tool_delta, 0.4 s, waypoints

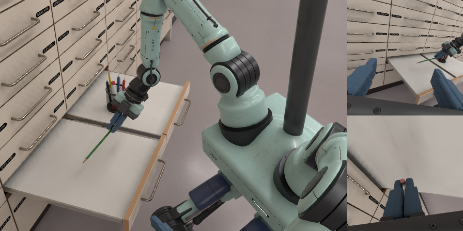R -157 774 918, -51 82 -27, 83 39 -40, 7. L -35 623 401, -66 7 75, 75 1 66, 94. Camera 1306, 4 61 79, 100 -7 0

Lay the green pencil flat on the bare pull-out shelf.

R504529549501490538499
